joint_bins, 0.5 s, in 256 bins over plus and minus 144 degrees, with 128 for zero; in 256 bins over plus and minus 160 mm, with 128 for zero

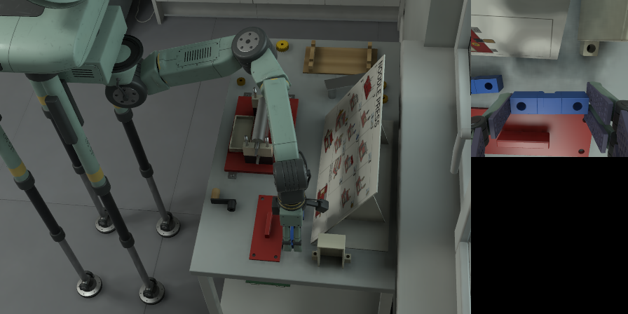R joints -10 107 99 88 73 82 -77, 693 -311 48, 0 0 -100, 3 -100 0, 77. Torso joints 619. Base. Camera 840 -1179 1560, -17 57 -80, 98 15 -11

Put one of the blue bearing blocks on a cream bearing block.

122 129 125 135 127 129 139 142 128 128 128 128
